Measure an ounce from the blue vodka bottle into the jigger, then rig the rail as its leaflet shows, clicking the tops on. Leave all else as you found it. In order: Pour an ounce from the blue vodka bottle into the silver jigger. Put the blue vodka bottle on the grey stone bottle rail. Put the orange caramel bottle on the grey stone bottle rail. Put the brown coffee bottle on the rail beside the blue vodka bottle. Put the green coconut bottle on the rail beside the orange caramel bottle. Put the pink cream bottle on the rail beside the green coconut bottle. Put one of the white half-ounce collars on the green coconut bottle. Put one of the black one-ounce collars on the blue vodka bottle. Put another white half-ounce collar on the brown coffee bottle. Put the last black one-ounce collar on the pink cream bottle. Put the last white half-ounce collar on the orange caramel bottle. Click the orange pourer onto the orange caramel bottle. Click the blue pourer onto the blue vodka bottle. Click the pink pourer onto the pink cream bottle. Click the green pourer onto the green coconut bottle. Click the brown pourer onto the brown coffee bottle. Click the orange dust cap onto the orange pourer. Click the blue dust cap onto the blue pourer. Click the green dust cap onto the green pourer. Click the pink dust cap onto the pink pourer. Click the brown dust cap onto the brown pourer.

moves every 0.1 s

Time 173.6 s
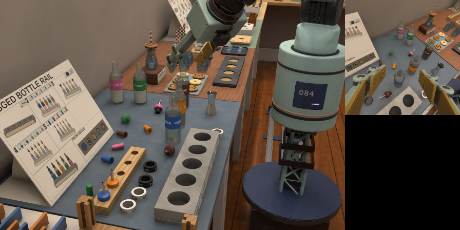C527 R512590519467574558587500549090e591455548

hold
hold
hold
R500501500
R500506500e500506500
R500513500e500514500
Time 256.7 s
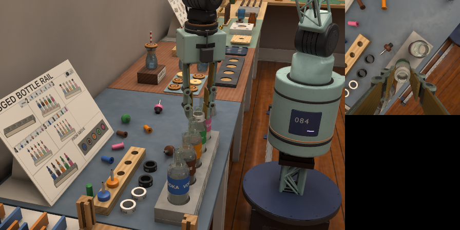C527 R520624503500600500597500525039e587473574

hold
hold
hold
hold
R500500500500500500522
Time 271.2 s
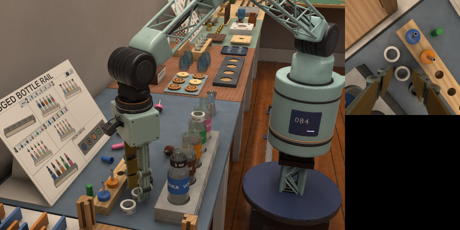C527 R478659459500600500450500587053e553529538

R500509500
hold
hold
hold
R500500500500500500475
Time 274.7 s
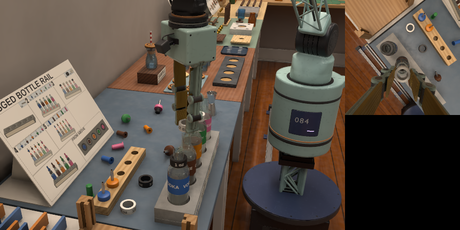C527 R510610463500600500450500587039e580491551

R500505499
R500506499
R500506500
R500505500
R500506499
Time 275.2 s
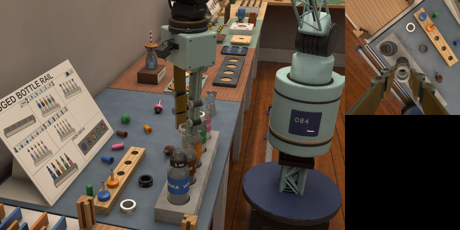C527 R510613463500600500450500587039e579492551

R500506500
R500506500
R500506500
R501506500
R500506500
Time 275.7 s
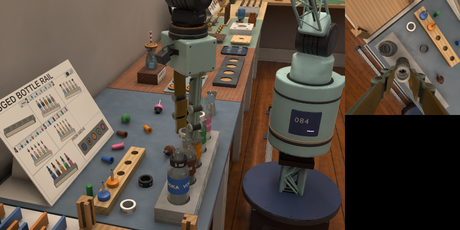C527 R510616463500600500450500587039e579493550

R500506500
R500506500
R500506500
R500505500
R500506500
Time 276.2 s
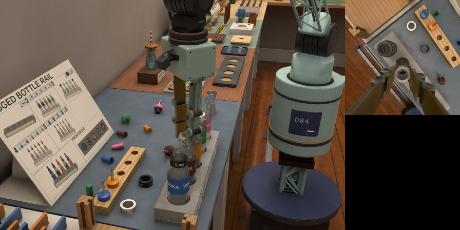C527 R510619463500600500450500587039e578493549

R500506500
R500506500
R500505500
R500505500
R500506500
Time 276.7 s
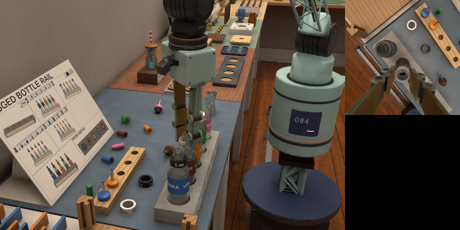C527 R510622463500600500450500587039e578494549

R500506500
R500505500
R500504500
hold
R500500500
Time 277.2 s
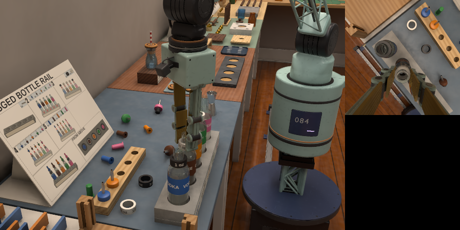C527 R510623463500600500450500587039e578495548

hold
hold
hold
hold
hold
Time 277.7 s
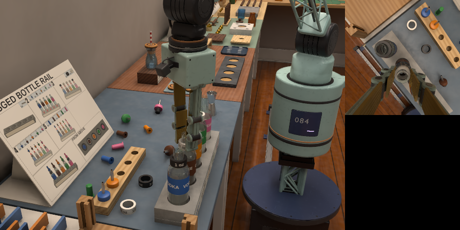C527 R510623463500600500450500587039e578495548

R500500500500500500524
hold
hold
hold
hold
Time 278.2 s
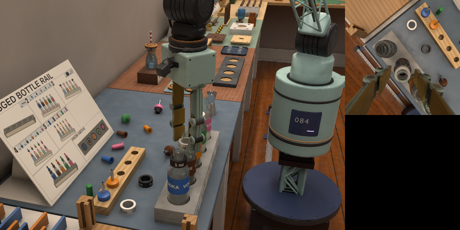C527 R510623463500600500450500587063e578495548

hold
hold
R500494500
R500485500
R498471501500501500500
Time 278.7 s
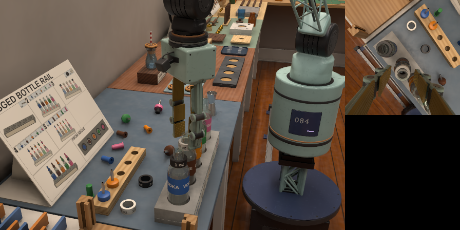C527 R510620463500600500450500587063e578494549

R495461502500502500500
R482468508500505500500
R465485514500509500500
R453506518500512499500
R452519519500513499500
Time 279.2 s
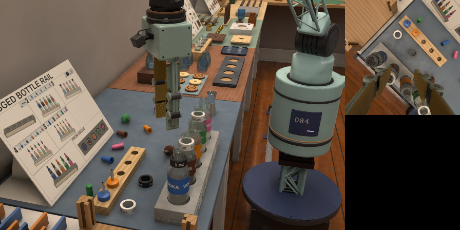C527 R497609468500600500461500592063e573494553

R458531517500511500500
R466539514500509501500
R477546509500506502500
R488551504
R495552501500501502500
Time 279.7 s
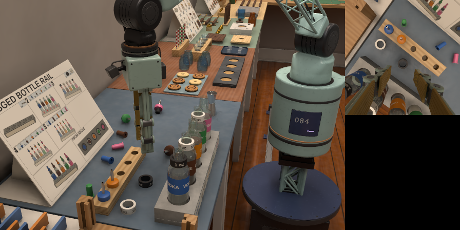C527 R481632474501600500474500597063e560505552

R499550501
R500541500
R501530500
R500516500
hold
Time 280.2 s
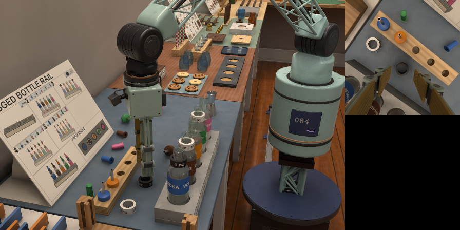C527 R481648474500600500475500597063e557512548

hold
hold
R500508500
R500515499
R500522499
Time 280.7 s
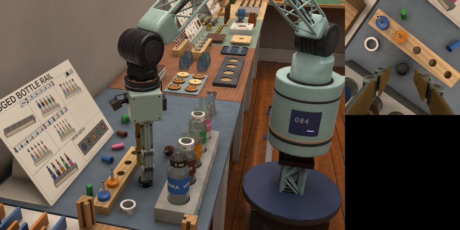C527 R481653474500600500475500597063e556513548

R501523500
R500521500
R500517500
R500510500
hold
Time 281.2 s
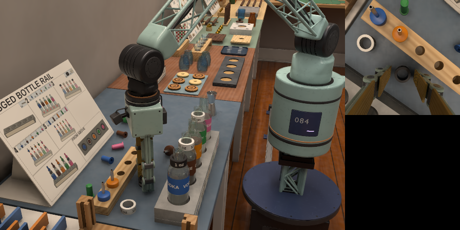C527 R481661474500600500475500597063e554518545

hold
hold
R500500500500500500465
hold
hold
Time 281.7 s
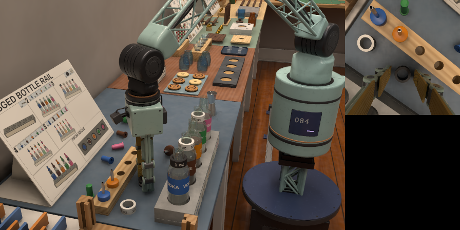C527 R481661474500600500475500597059e554517546

hold
hold
hold
R500499500
R500491500
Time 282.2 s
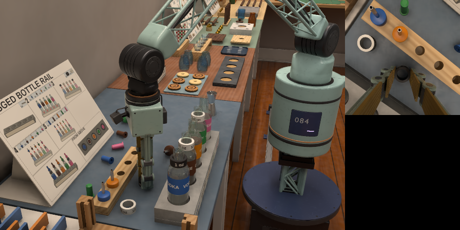C527 R481661474500600500475500597039e554517546

R500481500
R500467500
R500457500
R501450501
R501449501
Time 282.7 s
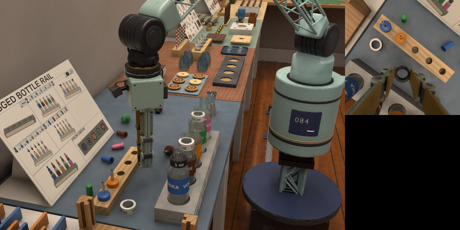C527 R482640474499600499475501597039e559509550

R504450504
R508452509
R514456516
R521461523
R527471529
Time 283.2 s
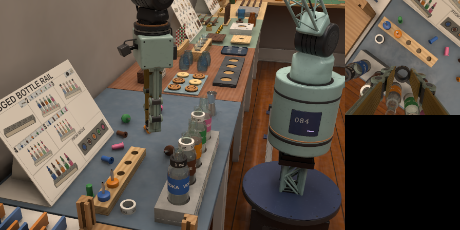C527 R489617482498600499475501597039e568493559

R531478534
R533486536
R535490537
R535493537
R535493538
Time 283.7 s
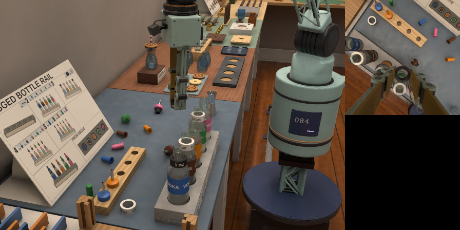C527 R505611499498600498475501597039e582475574

R535492538
R535492538
R534493537
R532496534
R522503524
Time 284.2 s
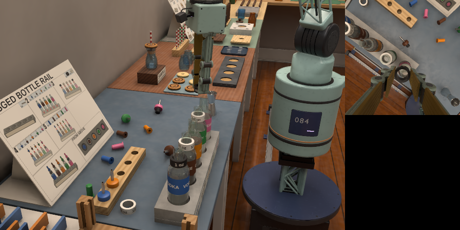C527 R524608520498600498475501597039e597461589

R512510513
R505510505
hold
hold
hold
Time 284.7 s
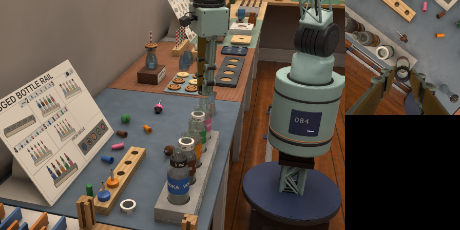C527 R526610522500600500475500597039e598461590

hold
R499502500
R499505500
R499506500
R499506500
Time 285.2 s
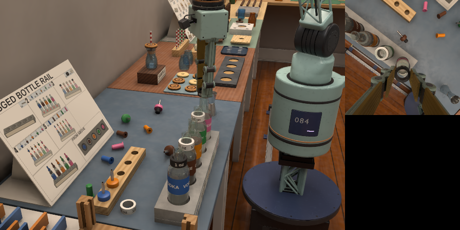C527 R525612522500600500475500597039e597461589

R499506501
R499506500
R500506500
R500506500500500501500
R500506500
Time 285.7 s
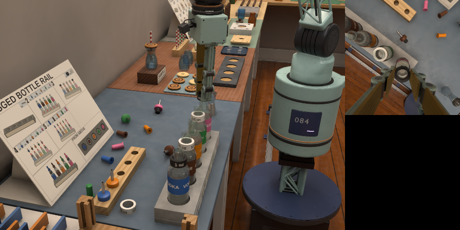C527 R525615522499600500475500597039e596462588

R500506500
R500506500
R500506500
R500505500
R500505500
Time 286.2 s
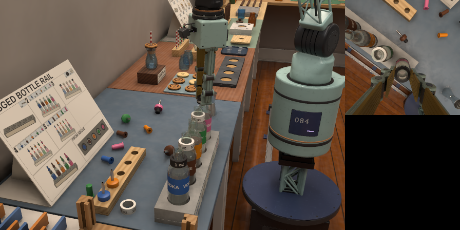C527 R525619522499600500475500597039e595463587

R500505500
R500506500
R500506500
R500505500
R500505500
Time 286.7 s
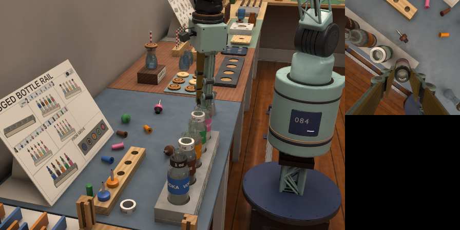C527 R525622522499600500475500597039e594464586

R500506500
R500507500
R500506500
R500505500
hold
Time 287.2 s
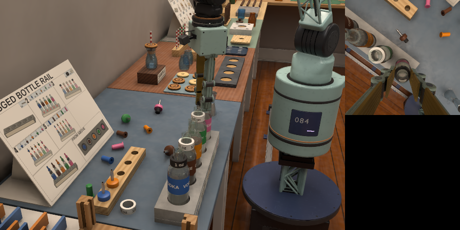C527 R525624522499600500475500597039e593465585

R500500500
hold
hold
hold
hold
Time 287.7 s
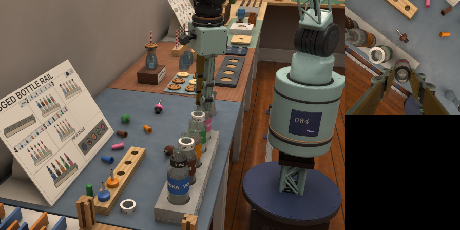C527 R525624522499600500475500597039e593465585

hold
R500500500500500500524
hold
hold
hold
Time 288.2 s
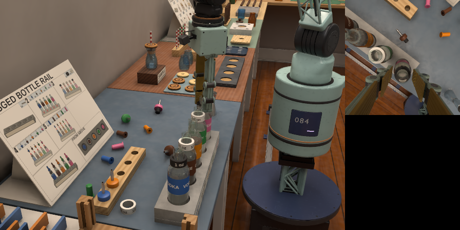C527 R525624522499600500475500597062e593465585

hold
hold
R501497501
R501489501
R500478500
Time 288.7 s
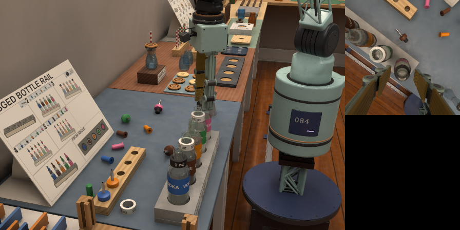C527 R525620522499600500475500597064e594464586

R499465498
R496458494
R489458485500501499500
R481470474500503499500
R474489464501504499500
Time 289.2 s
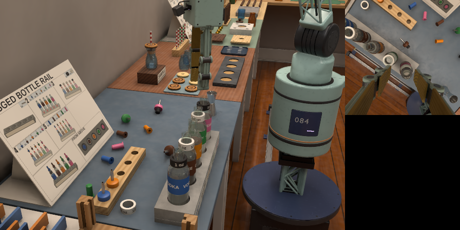C527 R520601515499600499477500597064e597462589

R471505458501504499500
R469517455500504500500
R469519456499504501500
R469520456498504501500
R469521457498504501500
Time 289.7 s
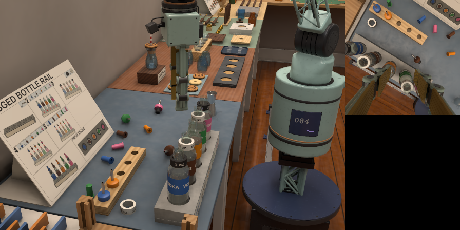C527 R504609492501600501485499599064e581477570

R469520457498504501500
R469520456498505501500
R469521456498505502500
R470521456498504502500
R470521456498504502500
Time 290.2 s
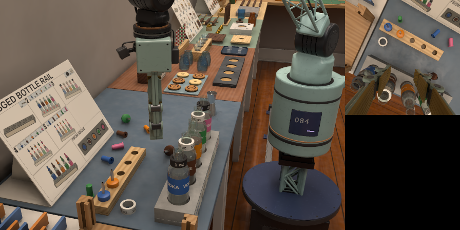C527 R488619470501600501492499600064e567499552

R470521457498504502500
R471522459498504502500
R472524461498504501500
R474529464498503501500
R477535469498503502500
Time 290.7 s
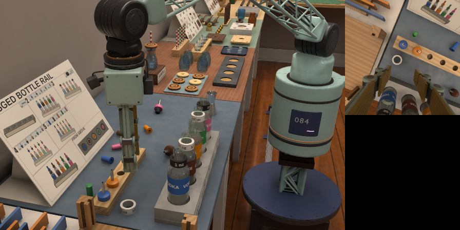C527 R474631450501600501499499600064e554530536

R486541480
R493544490
R498536496498500501500
R499524498
R500512500
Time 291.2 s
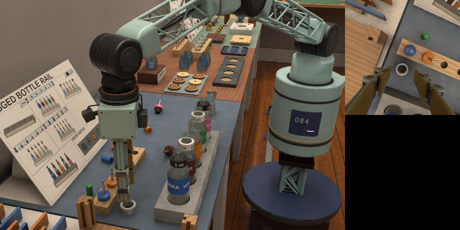C527 R471648446501600501500499600064e550544531

hold
hold
R500501500
R501507499
R501514499
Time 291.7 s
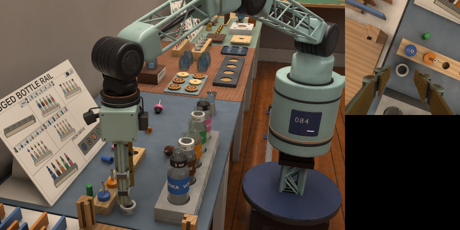C527 R471650446500600500500500600064e550543531

R501521499
R501524500
R501523500
R500518500
R499508500
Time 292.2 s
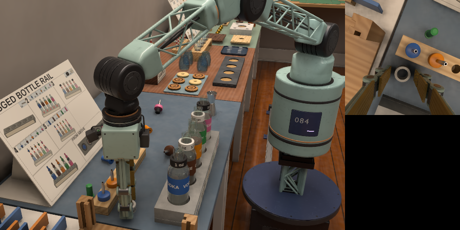C527 R472661446500600500500500600064e549547530

R500502500
hold
hold
R500500500500500500464
hold
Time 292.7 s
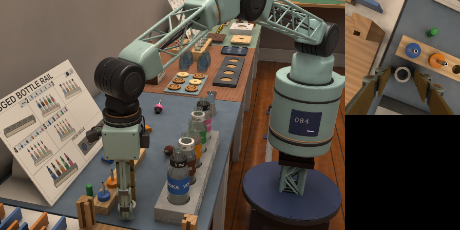C527 R472661446500600500500500600063e549547530

hold
hold
hold
hold
R500499500
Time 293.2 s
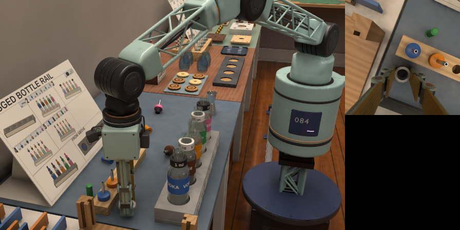C527 R472661446500600500500500600039e549547530

R500492500
R500483500
R500470500
R500461500
R500455500
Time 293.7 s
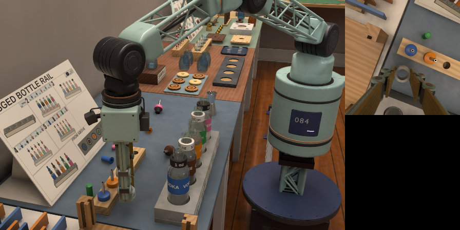C527 R472647446499600499500501600039e550542531

R501453501
R503454503501499500500
R506454505501498500500
R512456509501496499500
R518460515501494499500
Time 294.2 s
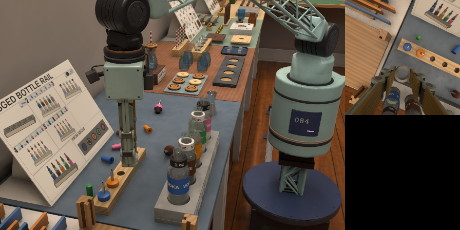C527 R474625448499600499497501600039e554530535

R524467521501492499500
R529473525501490499500
R533481528501489499500
R536486530501488499500
R536489530501488499500
